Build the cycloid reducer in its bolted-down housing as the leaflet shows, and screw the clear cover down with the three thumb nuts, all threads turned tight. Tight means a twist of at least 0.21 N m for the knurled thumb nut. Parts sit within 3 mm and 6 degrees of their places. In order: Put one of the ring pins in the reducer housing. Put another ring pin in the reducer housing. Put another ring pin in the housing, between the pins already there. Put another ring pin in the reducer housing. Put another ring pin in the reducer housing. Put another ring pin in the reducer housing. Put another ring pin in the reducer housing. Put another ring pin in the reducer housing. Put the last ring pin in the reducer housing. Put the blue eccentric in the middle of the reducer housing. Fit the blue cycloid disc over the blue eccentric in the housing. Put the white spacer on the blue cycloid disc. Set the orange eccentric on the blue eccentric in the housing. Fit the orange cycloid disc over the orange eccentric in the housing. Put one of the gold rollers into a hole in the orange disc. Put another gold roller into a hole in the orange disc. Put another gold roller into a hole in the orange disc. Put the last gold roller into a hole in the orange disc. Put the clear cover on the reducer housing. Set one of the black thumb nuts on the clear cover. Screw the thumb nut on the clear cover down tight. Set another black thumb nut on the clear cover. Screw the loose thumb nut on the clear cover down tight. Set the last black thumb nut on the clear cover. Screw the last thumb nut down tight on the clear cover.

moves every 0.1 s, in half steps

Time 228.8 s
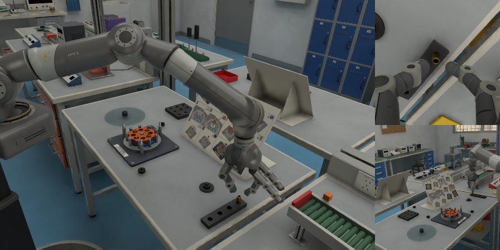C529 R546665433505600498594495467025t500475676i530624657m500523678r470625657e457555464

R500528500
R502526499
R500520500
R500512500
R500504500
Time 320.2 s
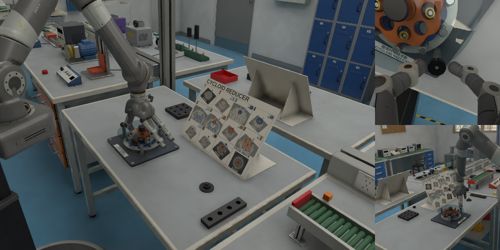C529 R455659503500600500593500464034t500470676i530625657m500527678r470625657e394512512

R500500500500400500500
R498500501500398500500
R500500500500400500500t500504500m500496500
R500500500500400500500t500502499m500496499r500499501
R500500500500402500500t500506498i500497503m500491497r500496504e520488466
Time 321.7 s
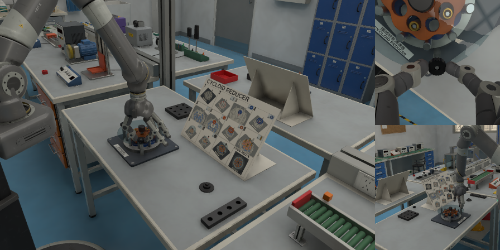C529 R455659503500600500597500476024t500474675i530605671m500522677r470605672e397510508

R499500498500600500500t500506498i500492505m500490497
R500500500500600500500i500491504
R500502500500602500500i500494503m500491497e469536546
R499502498500600500500i500496502
R499500498500600500500
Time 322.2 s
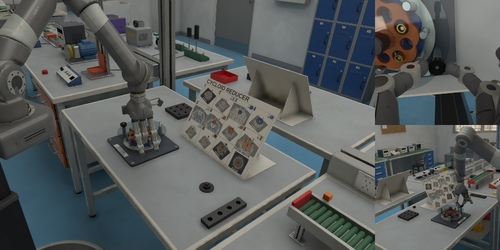C529 R455659503500600500535500406024t500474675i530596676m500522677r470603674e389518520

R499500498500602500500
R500502500500602500500
R500500500500598500500t500505499m500493498r500504497
R500500500500588500500t500502500m500498500r500502499e474544533
R500502500500572500500t500499500m500501500r500501500
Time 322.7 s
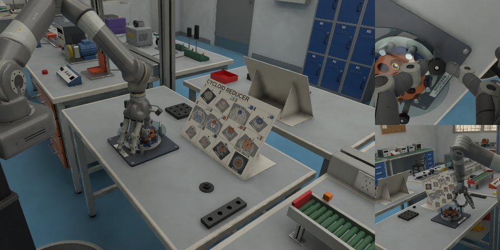C529 R455659503500600500448500415025t500474676i530595676m500522678r470602674e381530529

R500500500500540500500t500498500m500502500
R500500500500512500500t500497500m500503500
Rr500499500
Ri500509496m500502500r500506496
R500500500500494500500i500517491m500502500r500514490
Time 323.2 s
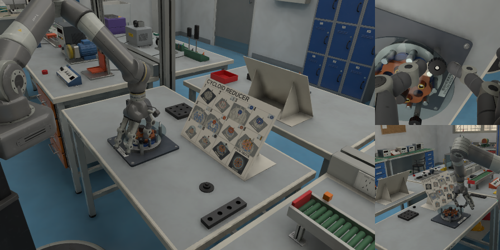C529 R455659503500600500439500421032t500471676i530600674m500526678r470605672e380532531

R499500498500470500500t500499500i500521487r500515490
R500500497500440500500i500518487r500514490
R502500499500418500500m500501500r500510492
R500500500500404500500i500508493
R500498500500398500500r500504496
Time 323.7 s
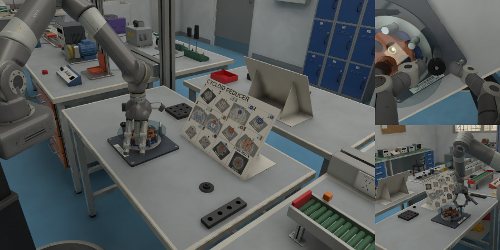C529 R455659503500600500504500400034t500470676i530622659m500527678r470621660e384524525

R500498500500398500500i500503497
R501500502500400500500r500504497
R501500502500400500500i500501499
R502500499500400500500e526470464
R500500500500400500500
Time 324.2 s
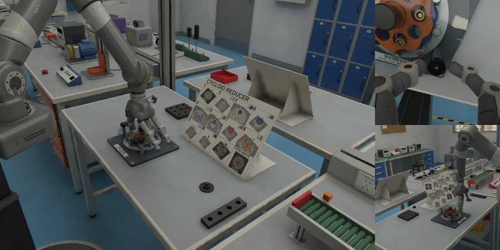C529 R455659503500600500585500447034t500470676i530624657m500528678r470625657e393514514

R500500500500400500500i500501500
R500498500500400500500
R500498500500400500500
R500500500500398500500t500504500m500497500
R498500501500398500500m500496500
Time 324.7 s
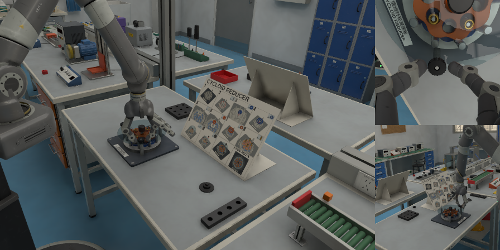C529 R455659503500600500591500541031t500472676i530625657m500526678r470625656e401507502

R500500500500402500500t500501500m500499500
R500500500500414500500t500503499i500499501m500495499r500498502
R500498500500434500500t500507498i500495504m500490497r500493506
R500498500500490500500t500512496i500492507m500483494r500493506e498500504
R500500500500548500500i500492506r500492506e486508525
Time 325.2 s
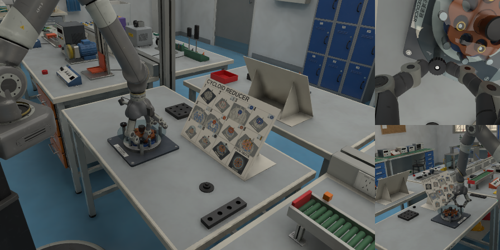C529 R455659503500600500563500578024t500475675i530619662m500522677r470619662e405505496

R500500500500582500500t500510497i500492506m500485495r500492506
R500500500500598500500i500492506m500487496r500492506
R500500500500602500500t500509497i500492505r500492505
R500500500500602500500t500508498i500492505m500488497r500492505
R500500500500600500500i500492505r500492505e471524545
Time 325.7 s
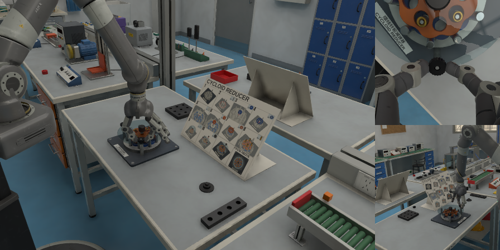C529 R455659503500600500600500496024t500475675i530607670m500522677r470607670e399509506

R500500500500600500500t500507498i500492505m500489497r500492505
R500500500500602500500t500507498i500493504m500491497r500492505
R499500498500602500500t500506498m500493497r500493503
R500500500500600500500t500504499m500494498r500496502
R500500500500600500500m500495498r500499500e469538543
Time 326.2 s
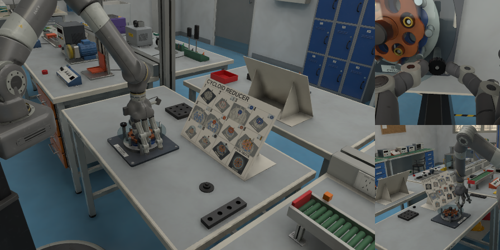C529 R455659503500600500552500415024t500475676i530599675m500522677r470597675e390517517

R499500498500600500500
R499500498500600500500m500494498
R499500498500602500500
R500500500500600500500t500504499m500495499
R500500500500588500500t500501500m500498500
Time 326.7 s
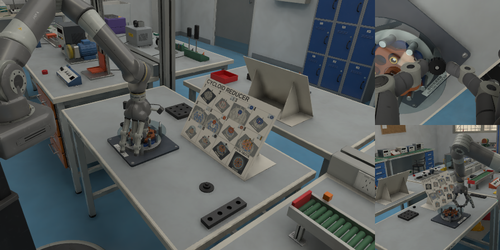C529 R455659503500600500461500408025t500474676i530599675m500523678r470598675e382528528

R500500500500572500500t500499500m500501500
R499500498500542500500t500498500m500502500
Rt500497500m500503500
hold
hold
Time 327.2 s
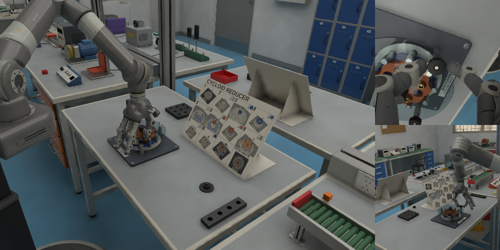C529 R455659503500600500438500421031t500471676i530599675m500526678r470598675e380532531

R500500500500468500500i500505497r500505498e504492495
R500500500500436500500t500499500i500515491m500501500r500515491
R502500499500416500500i500516490r500516490
R502500499500404500500i500515489m500501500r500516489
R501500502500400500500i500511491m500501500r500512491
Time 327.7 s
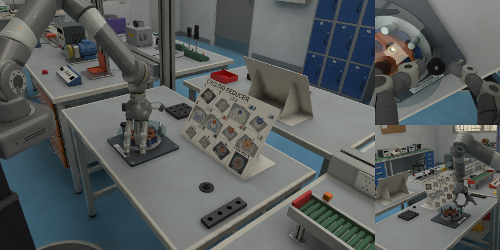C529 R455659503500600500504500400033t500470676i530616664m500527678r470616664e384525526

R501500502500400500500i500508493r500509493
R500498500500398500500i500505496
R500500500500398500500r500503498
R500500500500400500500
R500500500500400500500i500501500r500501499
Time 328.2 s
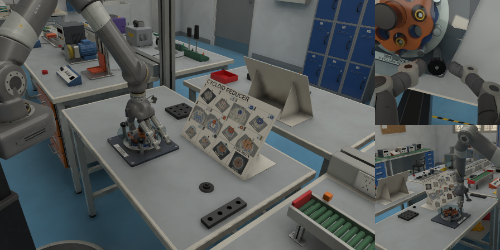C529 R455659503500600500585500447034t500470676i530623658m500527678r470624658e393514514

R500500500500400500500
R500498500500400500500e525478463
R500500500500400500500
R500500500500400500500t500504500i500502498m500496500r500501499
R500498500500398500500t500502499i500502498m500496499r500501500
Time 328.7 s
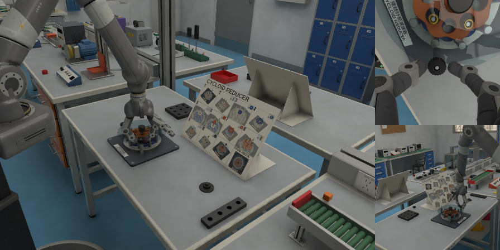C529 R455659503500600500591500541031t500472676i530623659m500526678r470624657e400508503

R500500500500402500500t500506498i500499501m500491497r500496504
R500500503500414500500t500510497i500495504m500485495r500493506
R500500500500434500500t500511497i500492506m500484495r500493506
R500498500500490500500t500511497i500491507r500492506
R500500500500546500500i500492506r500492506
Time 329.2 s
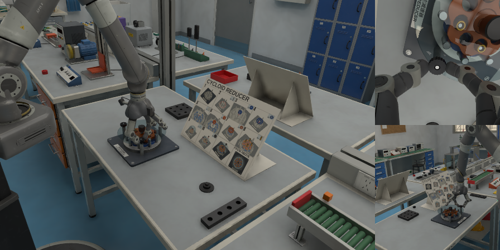C529 R455659503500600500563500578024t500475675i530614666m500522677r470616664e405505496

R498500501500582500500i500492505r500492506e476514536
R500500500500598500500i500493505r500492505
R500500500500602500500i500493504m500486495r500492505
R500500500500602500500t500509498i500494503m500487496r500493504
R500500500500600500500i500498501r500493504
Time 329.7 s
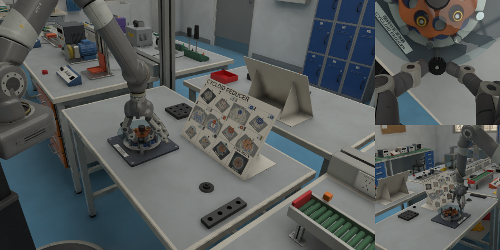C529 R455659503500600500600500496024t500475675i530603673m500522677r470604672e398509506

R500500500500600500500i500496502m500488496r500494503e469526546
R500500500500602500500t500508497i500495502r500495502
R500500500500602500500t500507498i500496502m500490497r500496502
R502500499500600500500i500496502m500491497r500496502
R500500500500600500500t500506498i500496502m500492498r500496502
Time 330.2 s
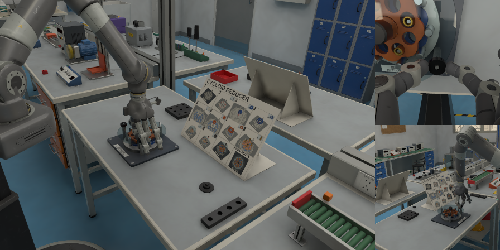C529 R455659503500600500553500415025t500474676i530598675m500522677r470597676e390517518

R500500500500600500500i500497501r500497501
R499500498500602500500m500493498e468544542
R499500498500602500500t500505499i500499500
R500500500500598500500t500504499m500495499
R500500500500588500500t500501500m500498500
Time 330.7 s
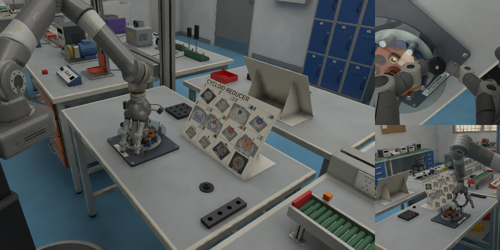C529 R455659503500600500461500408025t500474676i530595676m500523678r470594676e382528528

R500500500500572500500t500499500i500501500m500501500
R499502498500540500500t500498500m500502500
R499500498500512500500t500497500m500503500
hold
R500500500t500498500
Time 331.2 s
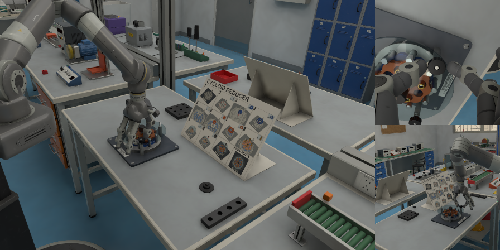C529 R455659503500600500438500421031t500471676i530596676m500526678r470594676e380533531

R500502500500494500500i500509495m500501500r500510495
R500500500500470500500i500517490m500501500r500519489
R500500500500440500500i500522486m500501500r500520488
R502500499500418500500m500501500r500518488
R502500499500404500500i500512491m500501500r500512491
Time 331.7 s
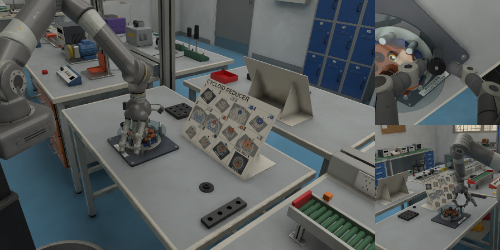C529 R455659503500600500484500401033t500471676i530618663m500527678r470617663e383527528

R500500500500398500500r500508494
R500500500500400500500
R500500500500400500500e523466467
R501498502500398500500i500501499
R500498500500398500500t500499500
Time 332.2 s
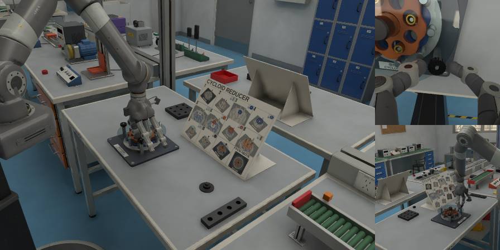C529 R455659503500600500573500432034t500471676i530623659m500528678r470623658e391517517

R500500500500400500500i500501499r500501499
R500500500500400500500i500501499
R501500502500400500500i500501499
R500500500500400500500i500501499
R500498500500400500500t500504500m500496500
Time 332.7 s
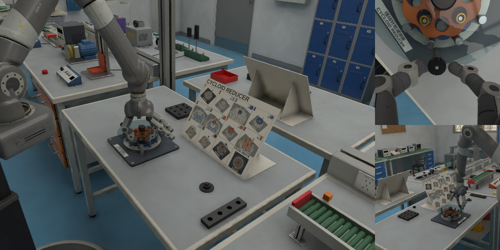C529 R455659503500600500597500522034t500470676i530624657m500527678r470624657e399509505

R498498501500400500500t500503499m500495499e524482464
R498500501500402500500t500507498i500494505m500489497r500495505
R500500500500412500500t500512496i500493506m500483494r500493506
R500500500500434500500t500501500i500501499m500499500r500501499
R500500500500494500500t500504499i500501500m500494498r500500499
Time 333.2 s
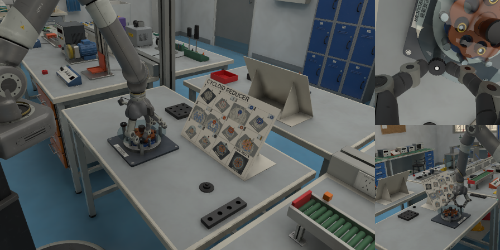C529 R455659504500600500556500583026t500473675i530621660m500523677r470621660e405505496

R502500499500556500500t500508498i500494505m500487496r500496503
R502500499500594500500t500510497i500492506m500484494r500492506e476516539
R500500500500610500500t500510497i500492506m500484495r500492506
R499500498500614500500i500492506m500485495r500492506
R499500498500616500500i500492505m500487496r500492505
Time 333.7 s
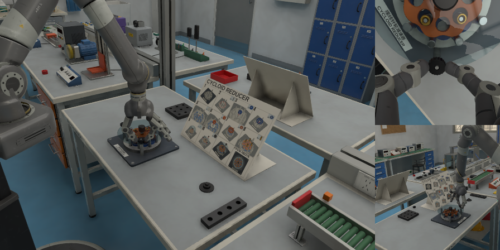C529 R455659503500600500600500504023t500475675i530611668m500521677r470611667e399509505

R499500498500616500500t500508498i500492505r500492505e465530551
R500500500500614500500t500507498i500493504m500489496r500492505
R500500500500614500500i500492504m500489497r500492505
R499500498500612500500t500505499i500495503m500492498r500495503
R500500500500600500500t500502499i500501499m500497499r500501499
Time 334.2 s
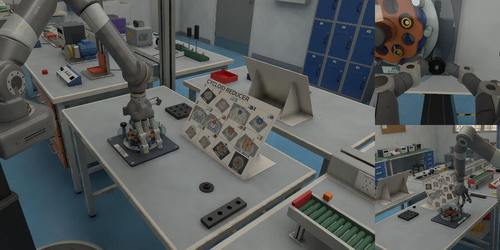C529 R455659503500600500550500413024t500474675i530601674m500522677r470601674e390518519

R500500500500576500500t500499500i500505497m500501500r500505497
R500500500500512500500t500498500m500502500
R500500500500446500500t500497500m500502500e510484483
R502500499500408500500
R500500500500390500500
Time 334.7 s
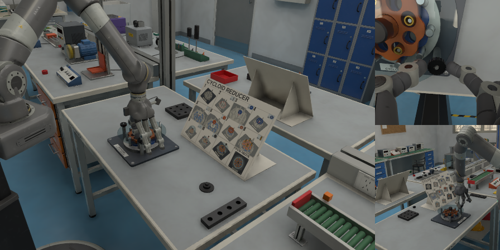C529 R455659503500600500571500430030t500471676i530605671m500524678r470606671e390517518

R500500500500386500500i500503499m500502500r500503498
R500498500500386500500i500511493r500511493
R501498502500384500500i500514490m500503500r500514490
R500500500500384500500t500503500i500515488m500497500r500515488
R500500500500386500500t500501500i500510492r500509493e529480458
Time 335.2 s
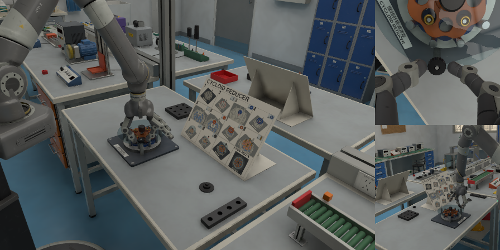C529 R455659503500600500594500533030t500472675i530621660m500525678r470621660e399508504

R498500501500388500500t500505499i500501499m500491498r500501499
R498500501500400500500t500501500i500502498m500499500r500502498
R500498500500420500500t500505499i500498502m500494498r500498502
R500498500501454502500t500508498i500493505m500488496r500493505
Rt500511497i500492506m500484494r500492506
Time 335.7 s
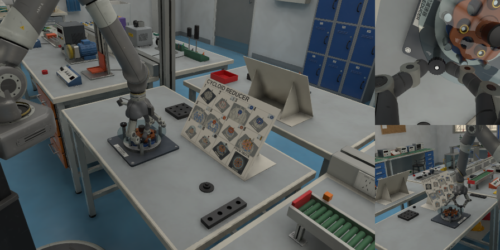C529 R455659503500600500549500587025t500474675i530618662m500522677r470618662e405505495

R500500500500500500500t500510497i500492506m500485495r500492506
Ri500492505r500492505
R500500500500506500500t500509497i500492505m500488496r500492505
R500500500500530500500t500508498i500492505m500489497r500492505
R500500500500558500500t500507498i500492505r500492505
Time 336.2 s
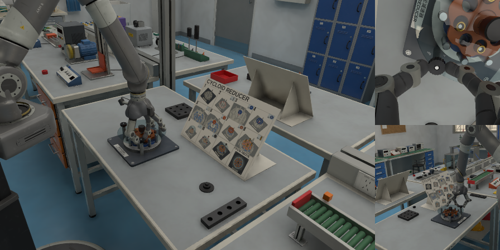C529 R455659503500600500563500578024t500474675i530607670m500521677r470607670e405505496

R500500500500580500500i500492504m500490497r500492505e476512536
R500500500500592500500t500506498i500492504m500491497r500492504
R500500500500596500500i500493504r500492504
R500500500500598500500t500505499m500492498r500494503
R500500500500598500500i500496502m500493498
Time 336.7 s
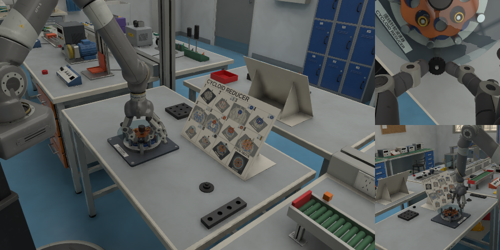C529 R455659503500600500600500500024t500474675i530597675m500522678r470596676e398509506

R500500500500596500500
R499500498500596500500t500505499e471530545
R499500498500598500500t500504499i500501500m500494498r500501499
R500500500500598500500i500504499m500495499r500503498
R500500500500594500500t500503499i500503499m500496499
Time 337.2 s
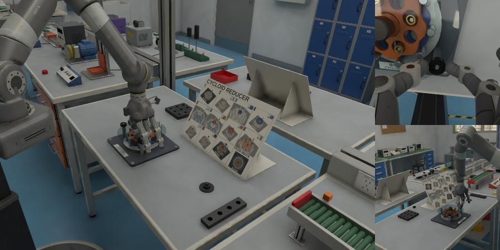C529 R455659503500600500559500419025t500474676i530598675m500522678r470596675e390517518

R500500500500584500500t500501500i500499500m500499500r500501500
R500500500500564500500t500499500i500497501m500501500r500498501
R500500500500510500500t500498500m500502500
R500502500500454500500t500496500m500503500r500498501
R502500499500422500500i500499500
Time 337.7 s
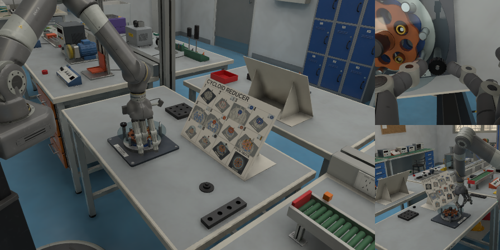C529 R455659503500600500549500413030t500472676i530595676m500525678r470595676e388520521

R502500499500408500500t500498500e523472467
R500500500500402500500i500508496m500502500r500508496
R500500500500402500500i500518490r500518490
R500498500500402500500i500517491r500515492
R500498500500402500500i500513492r500513492
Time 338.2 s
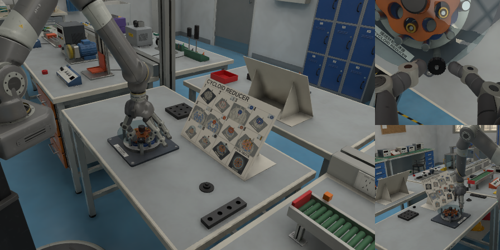C529 R455659503500600500599500488034t500470676i530611667m500527678r470611668e396511510

R500500500500404500500i500510493r500510493
R500500500500404500500t500504500i500512490m500496500r500513490
R498500501500402500500t500502499i500509493m500496499r500509493
R498500501500404500500t500506498i500501499m500491497r500501499e523486470
R500498500500416500500t500501500i500502498m500498500r500502498
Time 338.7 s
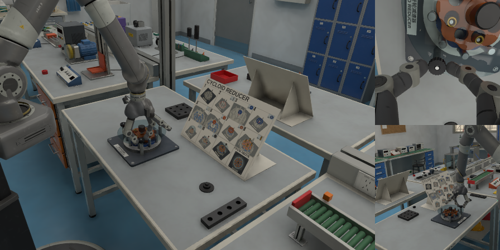C529 R455659504500600500569500572026t500473675i530622659m500523677r470622660e403506499

R500500500500432500500t500505499i500499501m500493498r500500499
R500500500500462500500t500509498i500495504m500488496r500495504
R500500500500488500500t500511497i500492506m500484495r500492506
Ri500492506m500485495r500492506
Ri500492506r500492506
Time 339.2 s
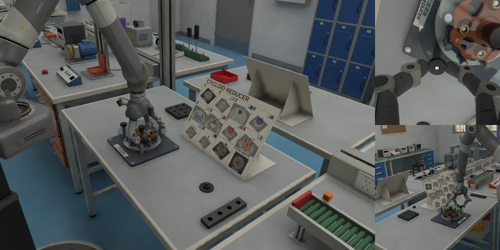C529 R455659503500600500549500587024t500475675i530615665m500522677r470615664e405505496

R500500500500506500500t500511496i500492505m500483494r500492505
R500500500500532500500t500520492i500492505m500471487r500492505
R500500500500560500500t500526489i500492505m500462481r500492505
R500500500500572500500i500492504m500462480r500492505
R500500500500574500500t500527489i500492504m500461480r500492504
